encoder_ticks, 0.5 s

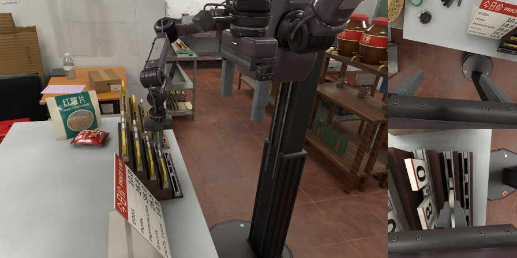R joints 75 32 -110 92 -62 -14 66, 431 -133 133, 0 0 -100, -99 11 0, 7. L joints -3 138 0 101 -75 46 109, 405 454 546, 0 0 -100, 0 -100 0, 110. Torso joints 935. Base. Camera 664 895 743, -31 -83 -46, -94 34 3
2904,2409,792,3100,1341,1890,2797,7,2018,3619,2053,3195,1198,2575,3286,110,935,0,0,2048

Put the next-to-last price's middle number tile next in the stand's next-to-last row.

2904,2413,791,3101,1343,1889,2794,0,2018,3619,2053,3195,1198,2574,3285,110,935,0,0,2048
